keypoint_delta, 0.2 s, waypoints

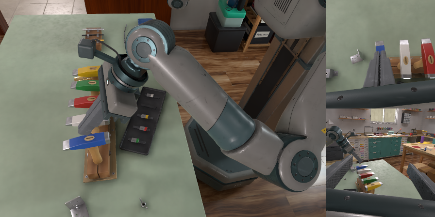R -145 234 765, -32 7 -94, -94 10 33, 128. L -148 432 274, -56 82 -14, -25 0 97, 2. Camera 657, 6 78 62, 100 -7 0

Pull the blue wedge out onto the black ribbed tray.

R499501499 L499487500501500495499500504
